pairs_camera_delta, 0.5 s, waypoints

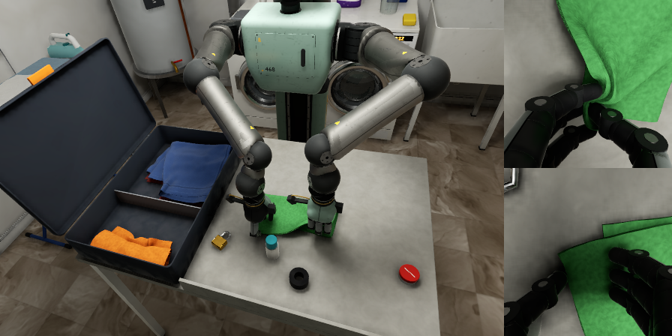R 29 178 1000, 14 60 79, 30 -78 55, 42, tips 0 -31 145, 23 29 147, 0 29 147, -23 29 146. L 206 170 936, 14 63 76, 34 -76 56, 2, tips 0 9 144, 23 4 144, 0 -11 147, -23 4 143. Base. Camera 853, -10 -71 -70

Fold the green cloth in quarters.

R: position x=+0 y=+1 z=+4 rotation rx=+0.0 ry=+0.0 rz=+0.1 grip=-8 thumb thumb_x=+0 thumb_y=+4 thumb_z=+0 index index_x=+0 index_y=-5 index_z=+0 middle middle_x=+0 middle_y=-5 middle_z=+0 ring ring_x=+0 ring_y=-4 ring_z=+0 | L: position x=+0 y=+0 z=-1 rotation rx=+0.3 ry=+0.0 rz=+0.1 grip=-2 thumb thumb_x=+0 thumb_y=-22 thumb_z=-13 index index_x=+0 index_y=+7 index_z=-4 middle middle_x=+0 middle_y=+16 middle_z=-7 ring ring_x=+0 ring_y=+5 ring_z=-3 | base forward=+0 left=+1 turn_left=+0.0
